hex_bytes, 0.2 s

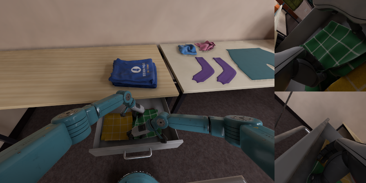R -8 653 207, -17 99 -2, -98 -17 -9, 41, tips 15 19 124, 22 75 125, 4 75 125. L -4 655 348, -17 99 -1, -98 -17 -10, 0, tips 16 -44 122, 20 -57 125, 4 -53 123. Base. Head -6 49. Camera 1330, 0 75 66, 100 0 0

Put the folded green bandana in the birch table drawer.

8017FA7FF80080080092880080F8008007F38008007F3800800800800800800800FFF800800800800800800800800800800800800800800
